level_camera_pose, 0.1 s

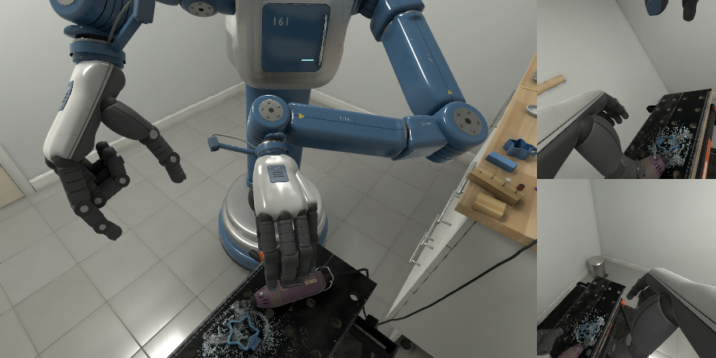R -176 331 293, 44 88 -15, -60 17 -78, 67, tips 21 6 177, 21 127 178, 9 62 105, -14 57 94, -31 55 84. L 18 496 292, 3 90 -44, -19 43 88, 100, tips 21 -6 177, 30 -127 178, 6 -127 178, -17 -128 172, -39 -128 155. Camera 1433, 2 70 72, 100 -3 0
R456583323544588485440517422067t500500500i500500500m500500500r500500500l500500500 L504624323503590456481543588100t500500500i500500500m500500500r500500500l500500500

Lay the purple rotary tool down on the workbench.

done
